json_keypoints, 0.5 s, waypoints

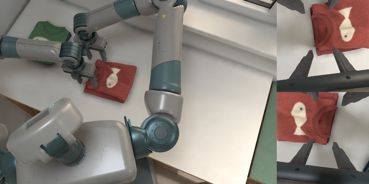R 538 -87 70, -3 -6 -100, 48 87 -7, 62. L 426 -24 69, -4 -6 -100, -48 -88 7, 62. Base. Camera -71 -142 1163, 34 -8 -94, -22 -98 0
{"right": {"points": [541.4, -79.6, 189.7, 518.1, -122.9, 72.8, 557.6, -51.1, 67.2]}, "left": {"points": [429.8, -16.6, 188.9, 406.0, -60.3, 72.3, 445.1, 11.7, 66.2]}, "base": [0.0, 0.0, 0.000]}

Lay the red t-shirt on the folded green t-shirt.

{"right": {"points": [540.2, -85.3, 189.7, 516.6, -128.7, 72.8, 556.5, -57.1, 67.1]}, "left": {"points": [428.7, -22.5, 188.9, 404.5, -66.0, 72.3, 444.0, 5.7, 66.2]}, "base": [0.1, 1.1, 0.003]}
